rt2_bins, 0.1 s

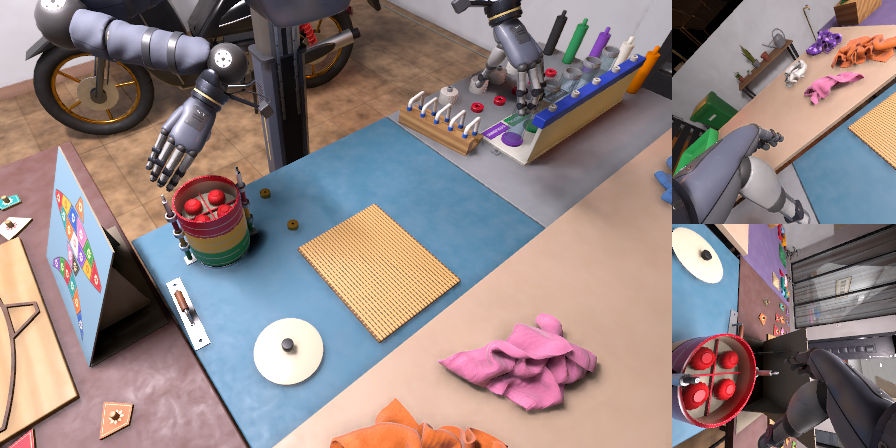R 362 -479 255, -34 -46 -82, 76 -65 5, 96, tips 15 -12 123, 21 105 124, 4 105 125, -12 104 122, -28 100 105. L 630 127 343, 0 0 -100, -100 0 0, 96, tips 15 12 123, 21 -106 124, 4 -106 125, -13 -107 122, -28 -104 102. Base. Camera 1056 -576 818, -53 37 -76, 56 83 1

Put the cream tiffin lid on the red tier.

0 135 128 126 130 125 128 48 128 131 128 128 124 128 128 125 128 128 125 128 128 128 128 128 128 128 128 128 128 0 128 128 128 128 128 128 128 128 128 128 128 128 128 128 128 128 128 128
